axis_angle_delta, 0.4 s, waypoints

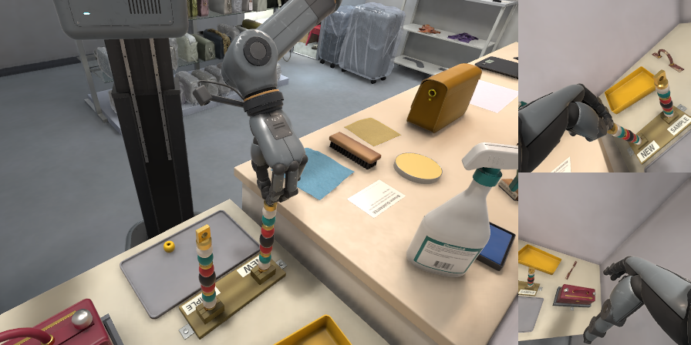R 549 -130 551, 0 0 -100, 100 0 0, 96, tips 17 -13 122, 29 106 123, 6 107 125, -18 107 121. L 582 231 243, -1 -1 -100, -94 -33 1, 0, tips 23 -45 121, 24 -57 124, 6 -52 123, -14 -43 56. Base. Camera 977 97 606, -76 22 -61, 24 97 4

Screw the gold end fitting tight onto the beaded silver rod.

right position: 0.0 0.0 0.0
left position: -0.1 0.0 -0.1; rotation: -0.02 0.00 -1.00 25.0; thumb: -0.6 0.4 0.1; index: 0.0 0.3 -0.1; middle: 0.0 -0.1 0.0; ring: 0.0 0.1 0.2
base: 0.0 0.0 0.0
